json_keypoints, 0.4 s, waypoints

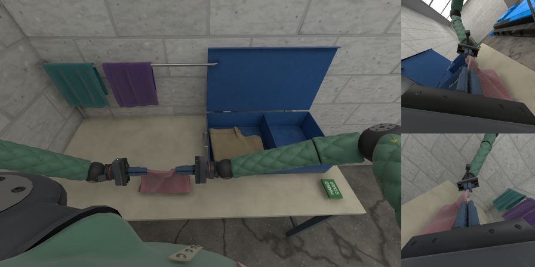R 439 247 199, -37 93 0, 50 20 84, 4. L 384 384 198, 37 -93 -1, -50 -20 -84, 5. Base. Head 20 49. Camera 135 34 859, 61 22 -76, 34 -94 0
{"right": {"points": [483.5, 135.4, 198.4, 432.8, 244.4, 188.6, 445.0, 249.2, 209.0]}, "left": {"points": [338.9, 495.5, 199.2, 377.5, 381.8, 187.9, 389.9, 386.6, 208.8]}, "base": [0.0, 0.0, 0.000], "head": [0.351, 0.851]}

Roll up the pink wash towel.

{"right": {"points": [519.6, 135.4, 238.3, 470.7, 245.1, 227.1, 478.9, 248.3, 251.1]}, "left": {"points": [375.6, 495.2, 238.7, 416.1, 382.2, 226.4, 424.5, 385.5, 251.0]}, "base": [-0.1, -0.1, 0.000]}
